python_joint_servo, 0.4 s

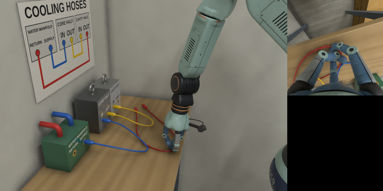R joints 24 34 122 40 16 -98, 377 -150 13, 11 8 -99, 80 58 14, 10, tips 0 23 116, 7 -6 144, -5 -5 144. Torso joints 280. Base. Camera 401 604 565, 10 -90 -41, -99 -11 0
arm.servo_j([0.424, 0.598, 2.133, 0.693, 0.280, -1.718])
arm.gripper.move(0.010)
arm.move_thumb(0.000, 0.023, 0.116)
arm.move_index(0.007, -0.006, 0.144)
arm.move_middle(-0.005, -0.005, 0.144)
torso.move(0.280)
base.move(0.000, 0.000, 0.000)

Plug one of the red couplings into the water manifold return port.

arm.servo_j([0.561, 0.619, 2.102, 0.640, 0.343, -1.987])
arm.gripper.move(0.016)
arm.move_thumb(0.000, 0.023, 0.113)
arm.move_index(-0.008, -0.007, 0.135)
arm.move_middle(0.010, -0.009, 0.134)
